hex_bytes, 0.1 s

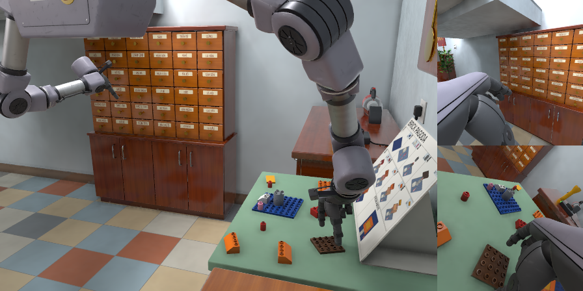R 271 447 770, 11 99 0, -3 0 100, 51, tips 15 2 124, 25 92 128, 5 44 74, -11 40 66, -27 37 60. L -457 202 1510, 38 75 54, 53 30 -79, 96, tips 15 12 123, 26 -105 124, 5 -106 125, -16 -106 122, -40 -102 103. Base. Camera 496, 0 29 96, 100 1 0

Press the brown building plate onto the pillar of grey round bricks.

80080C82A7F681B8008BE8008008008027DE7F5800800800800800800800800800800800800800800800000800800800800800800800800800800800800800800800800800800
